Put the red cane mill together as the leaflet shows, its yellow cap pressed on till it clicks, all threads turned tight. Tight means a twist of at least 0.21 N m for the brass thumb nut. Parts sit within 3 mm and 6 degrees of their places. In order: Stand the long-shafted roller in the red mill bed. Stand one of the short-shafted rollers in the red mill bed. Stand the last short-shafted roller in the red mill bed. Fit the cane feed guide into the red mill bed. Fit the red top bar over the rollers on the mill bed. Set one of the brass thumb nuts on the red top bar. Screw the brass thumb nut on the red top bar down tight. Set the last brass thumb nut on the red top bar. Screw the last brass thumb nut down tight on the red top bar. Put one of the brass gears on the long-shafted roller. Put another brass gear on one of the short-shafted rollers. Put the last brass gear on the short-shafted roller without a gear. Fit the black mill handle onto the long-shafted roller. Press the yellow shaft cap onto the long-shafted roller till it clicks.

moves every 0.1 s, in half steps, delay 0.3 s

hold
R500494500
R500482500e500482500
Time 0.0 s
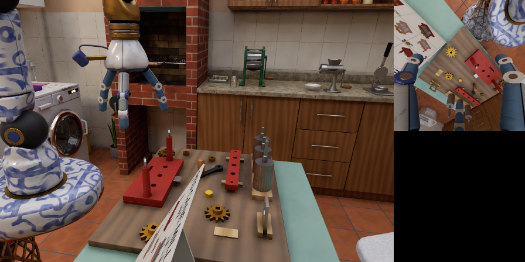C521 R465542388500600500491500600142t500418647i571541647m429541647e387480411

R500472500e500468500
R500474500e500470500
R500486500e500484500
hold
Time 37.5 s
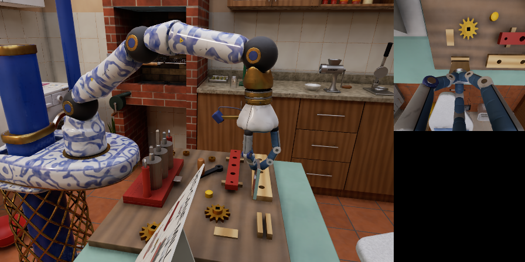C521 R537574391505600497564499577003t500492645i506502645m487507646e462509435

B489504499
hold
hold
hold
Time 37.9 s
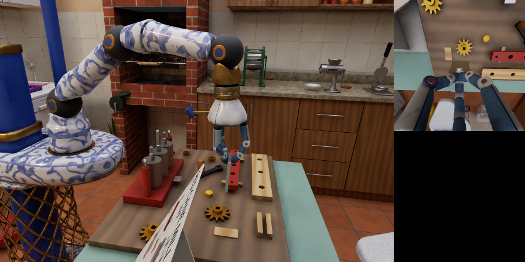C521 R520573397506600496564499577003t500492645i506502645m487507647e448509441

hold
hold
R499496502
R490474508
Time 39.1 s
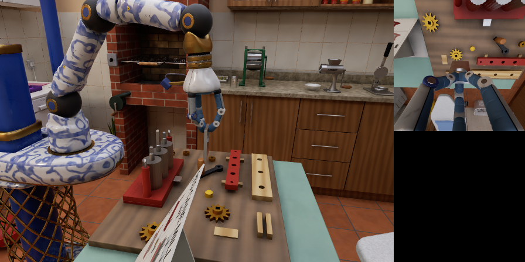C521 R505556411510599496564496577003t500492645i506502646m488507647e431490452

R408472577502500497500
R406484576502500497500
R406494576
R409512576503500499500
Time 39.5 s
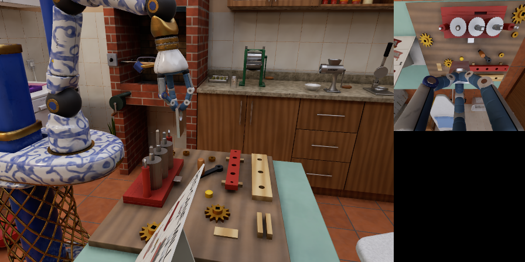C521 R485548427514599497564493576003t500492645i506502646m488507647e406477462

R413532574502500497500
R426562561502500497500
R444588546502500497500i485496491m518488488
R472604527502500497500
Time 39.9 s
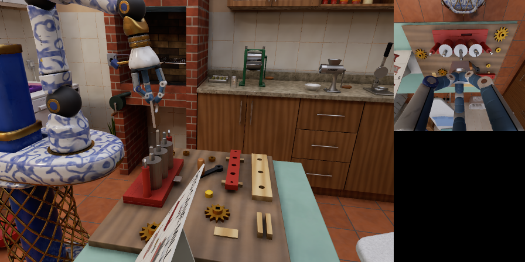C521 R465549443518598498564490576003t500492645i506502646m488507647e381474469

R492612512502502497500
R506608502
R511594498
R509566497
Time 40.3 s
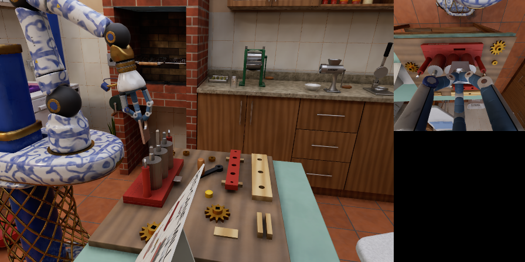C521 R455569452521598499564487576003t500492645i506502645m487507647e369476472

R506540499
R503524499
R501514498
R501508498
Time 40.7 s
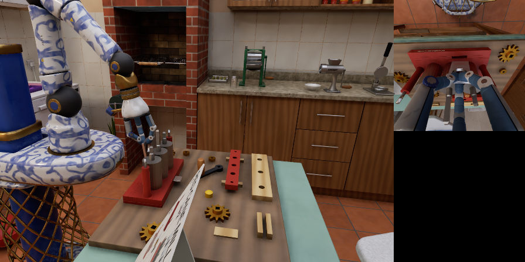C521 R457587452521598499564487575003t500492645i506502645m487507647e382474469

R500504500
R500502500
hold
hold
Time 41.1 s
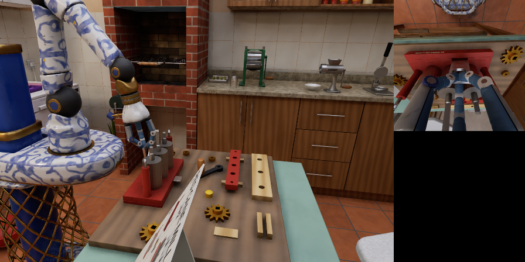C521 R457590451521598499564487575003t500492645i506502645m487507647e385474469

Ri486497492
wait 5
R502500501
hold
hold
hold
hold
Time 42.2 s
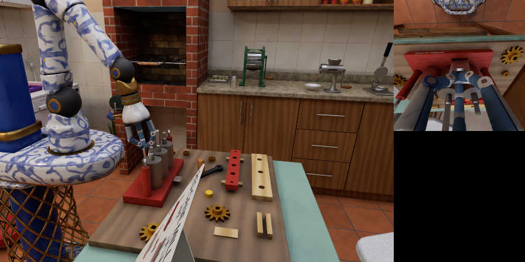C521 R457590452521598499564487575003t500492645i506502646m487507647e386474468

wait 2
R498502499501498498500m519489487
R497506498499496497500
R496506499499498497500
R499504502
R500502500
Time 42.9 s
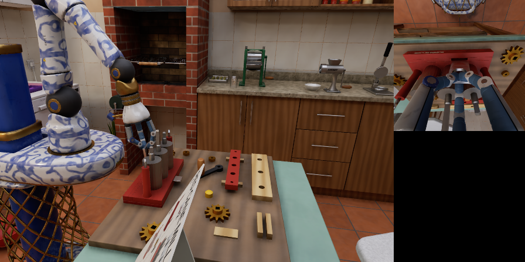C521 R457590452522598499564486576003t500492645i506502646m487507647e386474468

R497502501
R494502501
R493502500
R494502498
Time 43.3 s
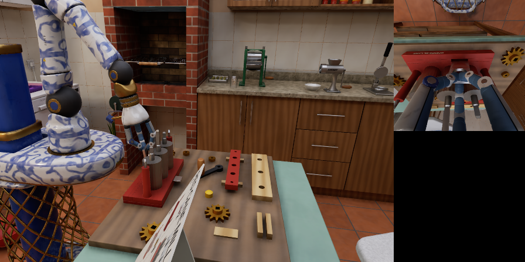C521 R457592451523597499563486576003t500492645i506502646m488507646e386474468

R498502496
R502504497
R504504501498500503500
R505504503495500507500
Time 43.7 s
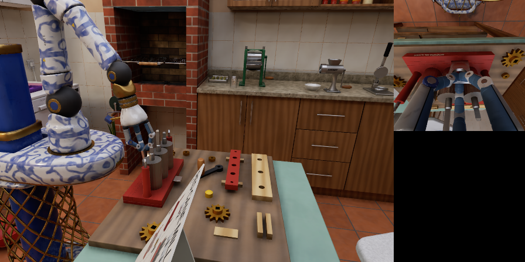C521 R456592451523597499563486576003t500492645i506502646m488507646e386474468

R505506506495500507500
R507508507494500505500
R507508505497500505500
R504510501499500504500
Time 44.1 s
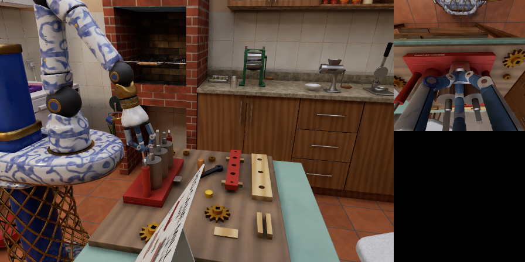C521 R456593451521598498563488576003t500492645i506502646m488507646e388474468

R504510501499500504500
R503510502498500503500
R504510501498500503500
hold
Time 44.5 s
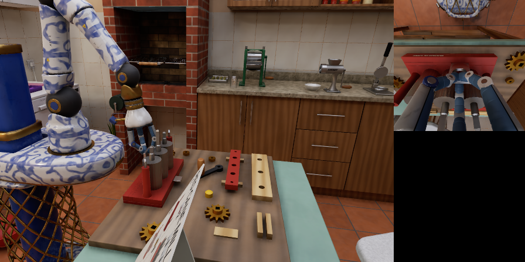C521 R458595452517598495564493577003t500492645i506502646m487507646e393475468

R500500500500500500500t501509495i486498493m519488487
hold
hold
hold
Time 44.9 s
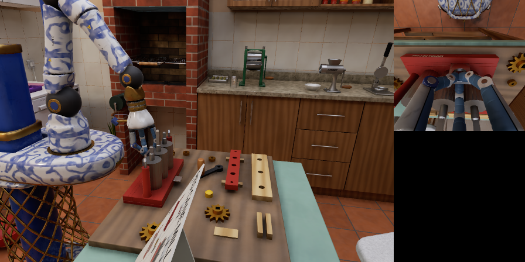C521 R458597452514599494564495577003t500492645i506502645m487507646e395475468

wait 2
R497500501t501508496i488497494m518489489
R496498499t500504498i494499497m508495496
R496494499t500499500i500501500m500500501
R497488501i501501500m499500500
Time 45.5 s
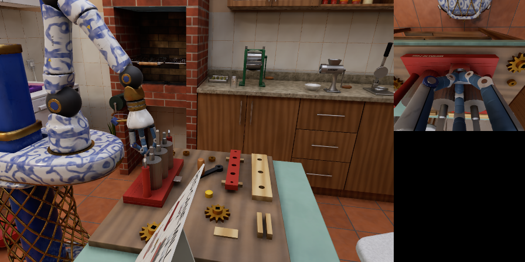C521 R458597452515599494564495577003t500492645i506502645m487507646e395475468

R497468501t500498500i501501500m499500500
R500446500502500501500t500498500i502501500m499501499
R513420502502500504500t500496500i503502500m498501499
R534404504502500504500t500490500i511507500m492505499
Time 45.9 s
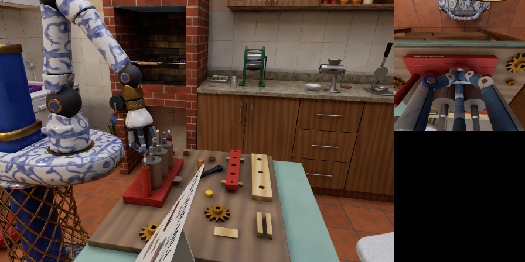C521 R457595452515599494564495577007t500491646i507503646m485508648e393475468

R563414507501500506500t500484501i515510501m488507500
R590438511503500507500t500484501i516510501m488507500
R609470514503500507500m493504500
R618498516502500504500t500495500m498501500
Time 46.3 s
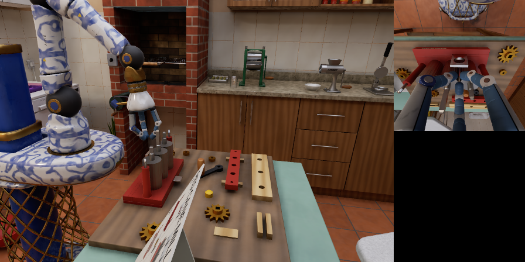C521 R460579453513599495564495577015t500486646i511505646m483510646e384474469

R618520516502498504500t500498500
R615534516502498504500
R612546517502500504500
R610554517503500502500
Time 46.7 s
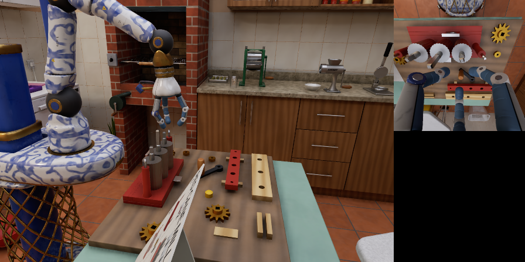C521 R482571456508600497564497577045t500470647i526515647m472516646e403476468

R606562515502500501500
R600568513502500501500
R593576513503500502500
R580582511502500504500
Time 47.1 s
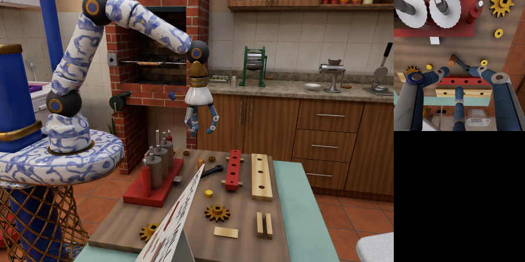C521 R506580460504600499564499577046t500469647i527515647m473516646e429486467

R555576509
R528562505
R509538501501500498500
R503518499
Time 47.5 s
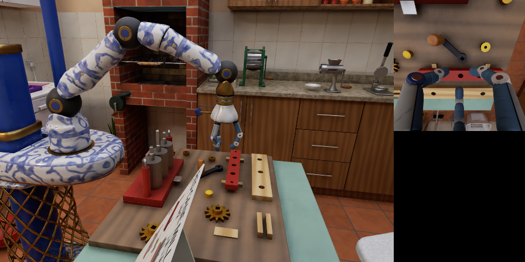C521 R526595463500600500564500577046t500469647i527515647m473516646e450504466

hold
hold
hold
Rm494503500
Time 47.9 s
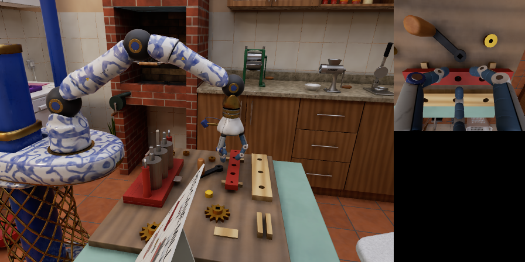C521 R530604463500600501564500577046t500469647i527515647m473516646e455511466

Rm492505502
Rm492505502
Rm492505501
Rm492505501
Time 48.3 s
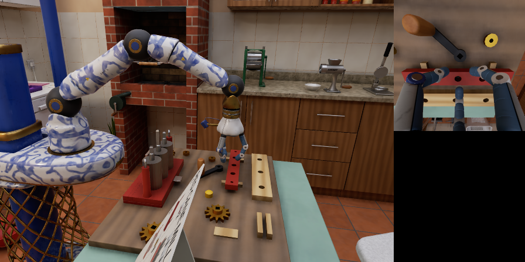C521 R530604463500600501564500577047t500469647i527515647m472516647e455511466

Rm492504500
Rm493504500
Rm494503499
Rm494504499
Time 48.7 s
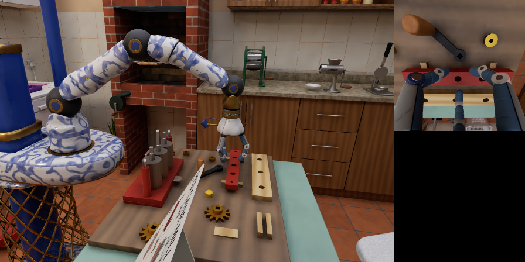C521 R530604463500600501564500577054t500469647i527515647m462522648e455511466

Rm494503499
Rm494503499
hold
hold
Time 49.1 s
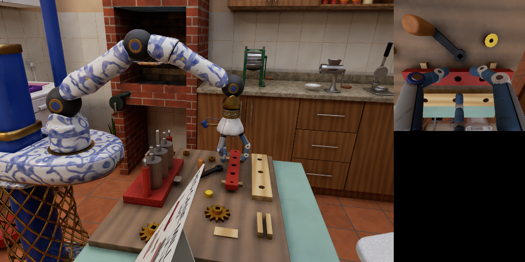C521 R530604463500600501564500577060t500469647i527515647m454526648e455511466

R501516498t500505500i495497500m503498500
R501532496m503498500
R501540496t500505500i495497500m504498500
R501538496t500505500i495497500m504498500
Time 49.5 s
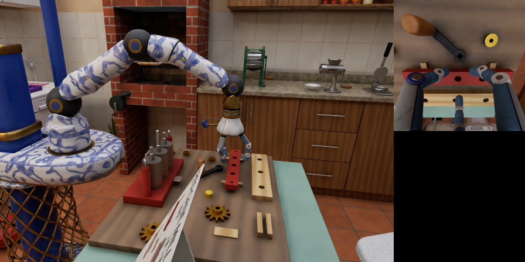C521 R530604463500600501564500577064t500469647i527515647m449529647e455511466

R498530499t500505500i495497500
R500518500t500505500i495497500m504498500
Rt500505500i495497500m504498500
Rt500505500i495497500m504498500
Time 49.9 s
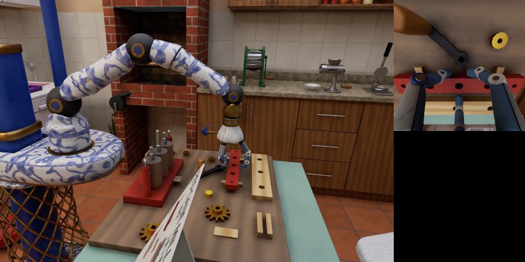C521 R530612462500600501564500577053t500475647i521512647m453527647e457514465

Rt500505500i495497500m504498500
Rt500505500i494497500m504498500
Rt500505500i494497500m504498500
Rt500505500i494497500m504497500
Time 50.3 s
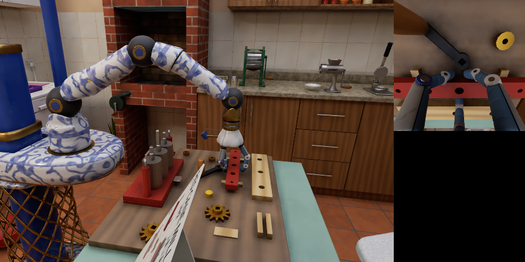C521 R530615462500600501564500577041t500482647i516509647m457525647e457515465

Rt500506500i499500499m500500499
Rt500506500
R500500500t500507499
Rt500503499i497499499m502499500
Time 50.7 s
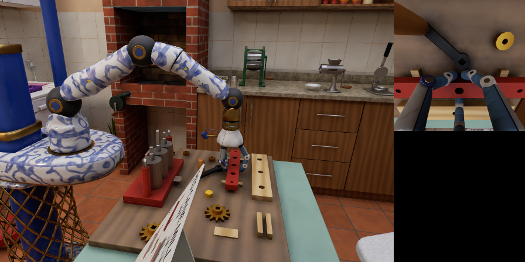C521 R530615462500600501564500577032t500487647i511506648m459523647e457515465

Rt500511493i485492492m515491498
Rt500519487i475486482m528484492
Rt500521486i475486480m531482490
Rt500516490i481489486m525485493
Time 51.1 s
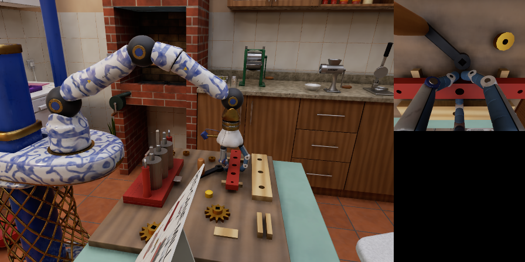C521 R530615462500600501564500577030t500491648i510506647m458525646e457515465

hold
Rt500517490i480489485m527484493
Rt500519488i477488482m530482491
Rt500521486i475486479m533481489
Rt500522484i474486477m534480487
hold
R500494500
R497478498
R489458495
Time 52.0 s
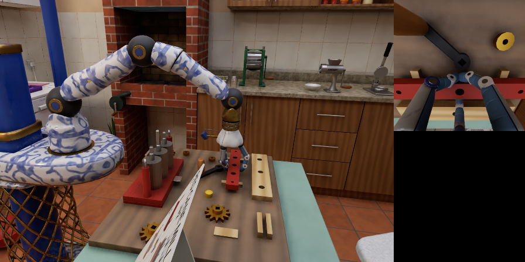C521 R530615462500600501564499577023t500494645i505502644m460524646e457515465

R464434489
R439410482t500522485i474486478
R422402476m534479487
R412406473
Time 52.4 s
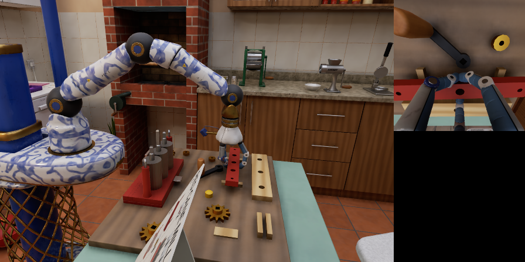C521 R528610462499600501564500577023t500494645i505502644m460524646e456513465

R407412473
R406412471
R404414473
R404416473
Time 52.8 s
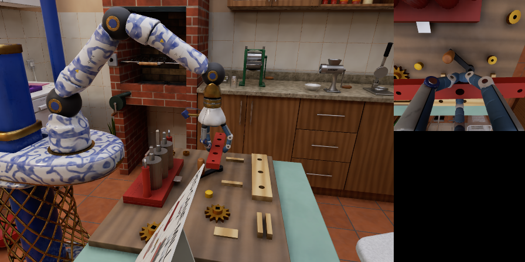C521 R511592457500600501564499577023t500494645i505502644m460524646e440495464

R403420472
R399424470
R399432470
R406446471
